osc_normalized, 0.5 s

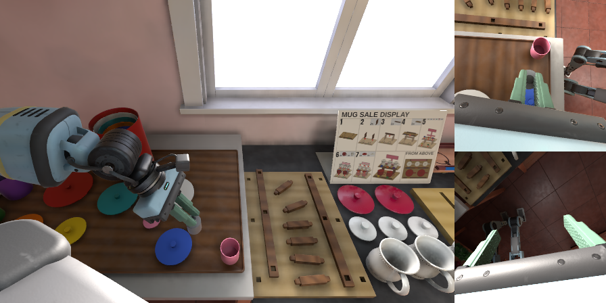R 328 -302 317, 0 0 -100, 1 -100 0, 110. L 390 202 129, 12 -53 -84, -97 -23 1, 14. Base. Head 24 43. Camera 207 34 554, 66 29 -69, 41 -91 0

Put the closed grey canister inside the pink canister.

[0.000, 0.000, 0.000, 0.000, 0.000, 0.000, -1.00, -0.033, -0.335, 0.020, -0.001, -0.009, -0.325, 0.82, 0.000, 0.000, 0.000, 0.000, 0.000]
